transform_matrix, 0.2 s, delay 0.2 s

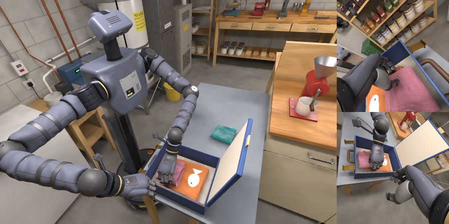R 451 -373 232, 0 0 -100, 54 84 0, 41, tips 15 19 124, 21 75 125, 4 75 125, -13 75 122, -27 77 109. L 426 -201 63, 0 -4 -100, -9 99 -4, 29, tips 15 -25 124, 21 -69 125, 4 -69 125, -13 -70 121, -28 -71 110. Base. Camera 737 -539 854, -46 62 -64, 84 53 -9
right matrix: -0.843 0.537 0.000 0.451 0.537 0.843 0.004 -0.373 0.002 0.003 -1.000 0.232; gripper: 0.041; thumb: 0.015 0.019 0.124; index: 0.021 0.075 0.125; middle: 0.004 0.075 0.125; ring: -0.013 0.075 0.122; little: -0.027 0.077 0.109
left matrix: -0.996 -0.094 0.002 0.426 -0.094 0.995 -0.035 -0.201 0.002 -0.035 -0.999 0.063; gripper: 0.029; thumb: 0.015 -0.025 0.124; index: 0.021 -0.069 0.125; middle: 0.004 -0.069 0.125; ring: -0.013 -0.070 0.121; little: -0.028 -0.071 0.110
base: 0.000 0.000 0.000

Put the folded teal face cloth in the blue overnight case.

right matrix: -0.843 0.537 0.000 0.451 0.537 0.843 0.003 -0.372 0.002 0.003 -1.000 0.232; index: 0.021 0.074 0.125
left matrix: -0.995 -0.098 0.005 0.427 -0.098 0.992 -0.085 -0.204 0.004 -0.085 -0.996 0.076; gripper: 0.028; thumb: 0.015 -0.026 0.125; index: 0.021 -0.068 0.125; middle: 0.004 -0.068 0.125; ring: -0.013 -0.069 0.121; little: -0.028 -0.070 0.110
